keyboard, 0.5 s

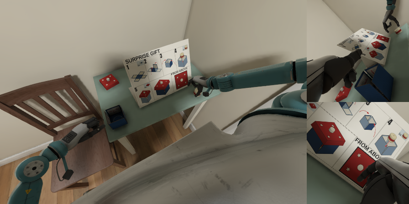R 244 549 449, -11 99 9, -41 -12 90, 47, tips 15 4 124, 15 90 126, 6 44 74. L -267 515 176, 21 88 42, -39 47 -79, 0, tips 64 -96 80, 22 -62 93, 5 -63 98. Base. Camera 627, 0 84 55, 100 0 0

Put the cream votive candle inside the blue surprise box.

R> d47 f5 w19 k2 e10 l4 L> a7 r3 s3 i2 l1
